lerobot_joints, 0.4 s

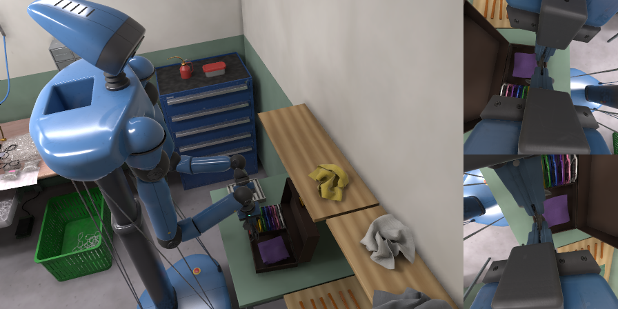R joints -11 -9 115 7 -95 -72, 405 -127 223, 16 15 -98, 98 -12 14, 7. L joints -22 -1 98 40 -80 -79, 410 -74 237, 2 -69 -72, -98 12 -14, 3. Torso joints 841. Base. Camera 201 -1064 1463, 12 75 -66, 97 -24 -9
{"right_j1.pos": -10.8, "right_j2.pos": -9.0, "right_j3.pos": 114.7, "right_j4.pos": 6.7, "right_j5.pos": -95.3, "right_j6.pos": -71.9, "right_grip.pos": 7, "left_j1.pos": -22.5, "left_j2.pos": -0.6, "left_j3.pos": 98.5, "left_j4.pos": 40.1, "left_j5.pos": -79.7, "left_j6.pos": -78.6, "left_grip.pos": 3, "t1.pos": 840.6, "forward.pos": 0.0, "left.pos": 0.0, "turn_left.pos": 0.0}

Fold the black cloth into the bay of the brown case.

{"right_j1.pos": -10.7, "right_j2.pos": -9.1, "right_j3.pos": 114.9, "right_j4.pos": 6.7, "right_j5.pos": -95.3, "right_j6.pos": -72.0, "right_grip.pos": 15, "left_j1.pos": -22.4, "left_j2.pos": -0.7, "left_j3.pos": 98.6, "left_j4.pos": 39.9, "left_j5.pos": -79.8, "left_j6.pos": -78.6, "left_grip.pos": 0, "t1.pos": 840.6, "forward.pos": 0.0, "left.pos": 0.2, "turn_left.pos": 0.0}
